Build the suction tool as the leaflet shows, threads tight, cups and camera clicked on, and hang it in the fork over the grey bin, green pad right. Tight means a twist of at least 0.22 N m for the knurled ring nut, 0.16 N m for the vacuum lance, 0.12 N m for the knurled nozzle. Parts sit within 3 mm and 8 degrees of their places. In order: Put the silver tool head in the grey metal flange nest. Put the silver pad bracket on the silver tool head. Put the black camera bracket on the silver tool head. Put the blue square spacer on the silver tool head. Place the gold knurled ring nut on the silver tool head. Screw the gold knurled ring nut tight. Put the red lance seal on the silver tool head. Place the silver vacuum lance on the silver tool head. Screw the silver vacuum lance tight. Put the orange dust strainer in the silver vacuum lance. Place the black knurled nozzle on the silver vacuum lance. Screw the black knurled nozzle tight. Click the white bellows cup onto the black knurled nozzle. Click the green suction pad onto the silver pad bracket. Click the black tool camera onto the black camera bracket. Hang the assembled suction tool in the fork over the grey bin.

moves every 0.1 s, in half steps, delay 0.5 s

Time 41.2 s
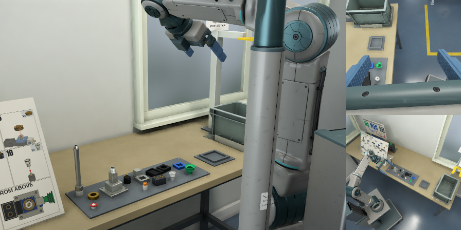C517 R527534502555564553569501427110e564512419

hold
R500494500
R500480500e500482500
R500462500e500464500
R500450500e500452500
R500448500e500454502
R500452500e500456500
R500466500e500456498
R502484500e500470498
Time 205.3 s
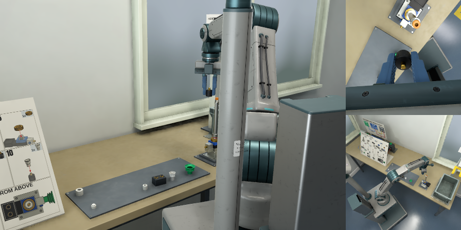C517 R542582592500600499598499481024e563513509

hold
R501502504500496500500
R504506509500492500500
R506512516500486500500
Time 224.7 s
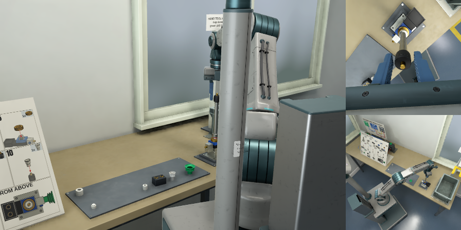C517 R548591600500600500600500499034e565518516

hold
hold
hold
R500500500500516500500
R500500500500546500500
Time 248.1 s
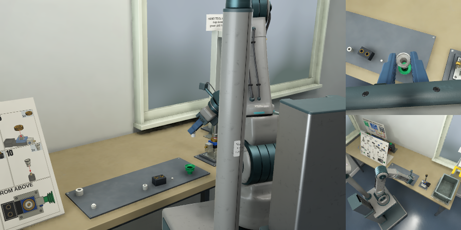C517 R524607564445575535554501584022e551500480

R562436558507538506500
R554444558509536506500
R544452556509530506500
R528470544507520504500
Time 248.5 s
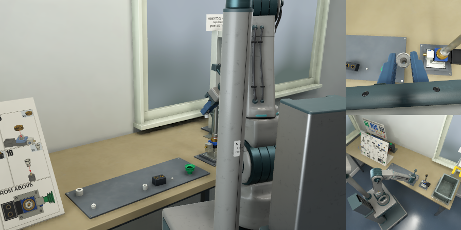C517 R537592575456574550575499566022e554498473

R515486532503512503500
hold
R499500506502502500500
hold
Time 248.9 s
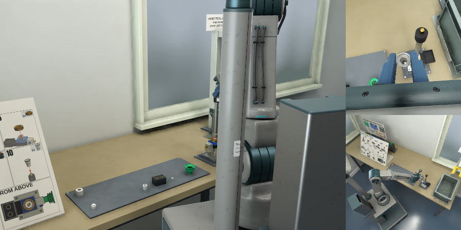C517 R548580586468570564589500545022e555498472

R500500500
hold
R499500504
R495500511
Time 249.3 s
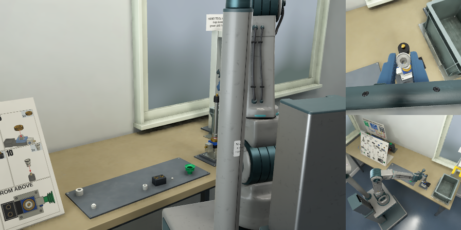C517 R551577592472568567592500538022e554499474

R490500526
R484502541
R483504543
R486506534
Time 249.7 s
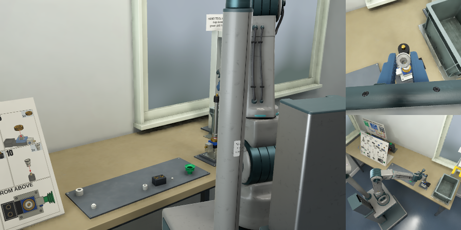C517 R551577592472568568592500538022e554499475

R491504518500500500500
R496506507
R500508502
R500512500
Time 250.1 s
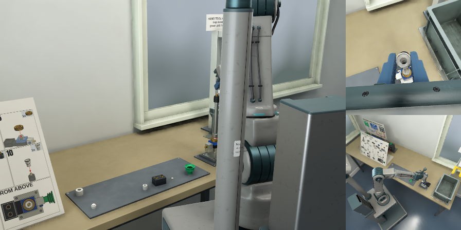C517 R548578599472568568592500538022e552500481

R500510500
R500506500
hold
hold
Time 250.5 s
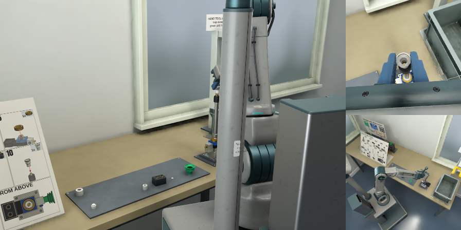C517 R547579602472568568592500538022e551501483

hold
R500506500
R500510500
R502512500
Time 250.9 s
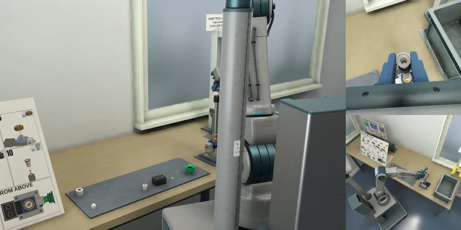C517 R547580602472568568592500538022e551501484

R502510500
hold
hold
R502502500
R502498500
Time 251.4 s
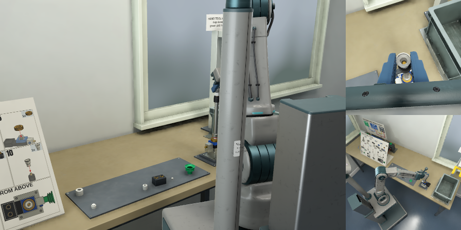C517 R547581602472568568592500538022e551501485

hold
hold
R500502500
R500506500
hold
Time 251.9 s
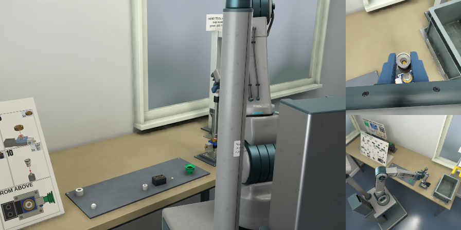C517 R547582601472568568592500538022e551501485

R502506500
R502504500
R502502500498500500515
R500502500498500500514
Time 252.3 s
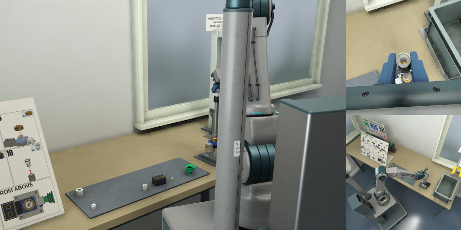C517 R547582601472568568592500538022e551501485

hold
hold
hold
hold
R504480491
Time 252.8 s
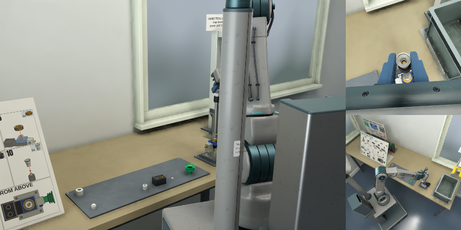C517 R547582602471568567592501538037e551502485

R507464481
R506462468500496498500
R498478458499490498500
R488510450495480495500
R480540440491474494518
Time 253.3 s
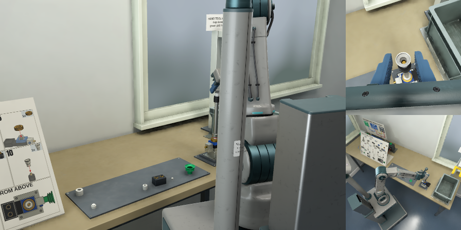C517 R547582601472569567592501538036e551501484

R470568435491468494500
R464582436493464494500
R462590437493462494500
R461594441495464497500
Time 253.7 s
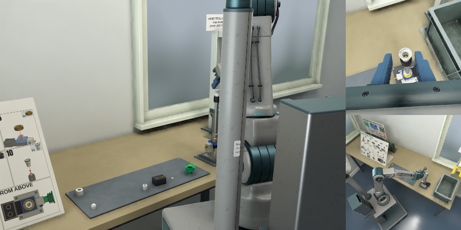C517 R548576595470569566591500542036e554499476

R460596443496464499500
R462598445496466499500e482516555
R463598450498466500500
R460598451498466500500
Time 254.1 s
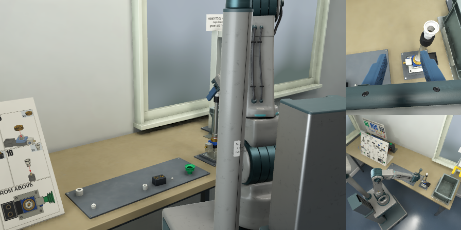C517 R542589582459574554579498562054e554499478

R462598454500468502500
R465596459499470504500
R467586467501476504500
R473572477501482502500
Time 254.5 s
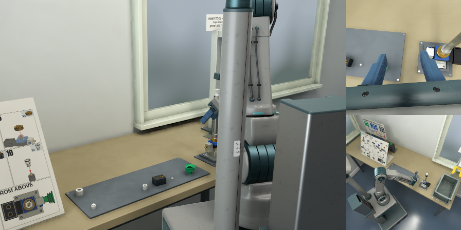C517 R534608571449576541562499579054e551502488

R481548487502490500500
R487530495500494500500
R494514499
hold
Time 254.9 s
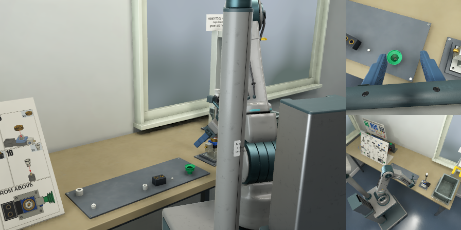C517 R526628562440575529544500590054e548510504

hold
hold
R493504502
R486512505
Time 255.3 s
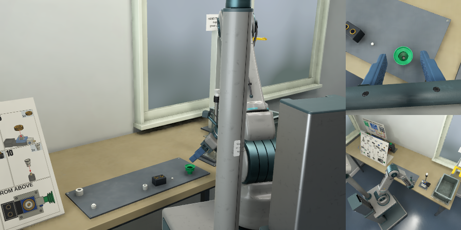C517 R523637560438574525537500593054e547514510

R477526509
R475538510
R482540506
R493534502
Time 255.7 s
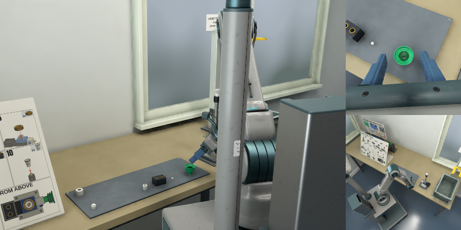C517 R522637560438574525537500593054e546514510

R502524500
R502516500
R500508500
hold
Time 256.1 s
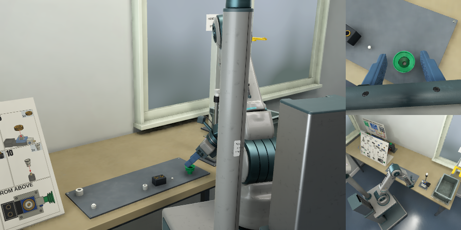C517 R518644562438574525537500593054e544519516

R500500500
R500500500500500502460
R500500500500500502460
R500500500500500500460
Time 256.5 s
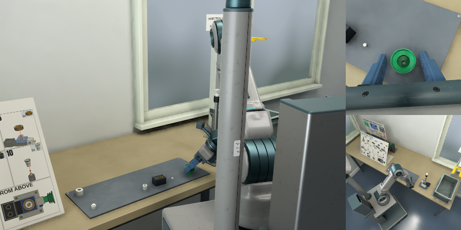C517 R518647562438574525537500593054e543521519

R500500500500500498490
R500500500500500500490
R500500500500500500490
hold
hold
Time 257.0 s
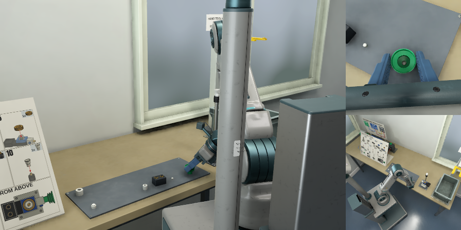C517 R518647562437574525537500593038e543522519

hold
hold
R500486500
R500470500
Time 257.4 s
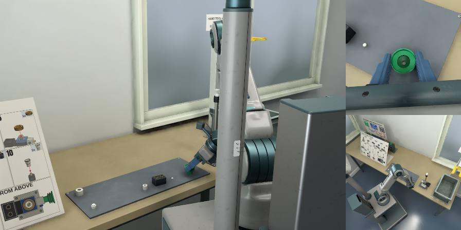C517 R518647562438574525537500593038e543521519

R503450503504498493500
R504442509509494482500
R508442518517486463500
R510448527523480448500
R513458532523476438500
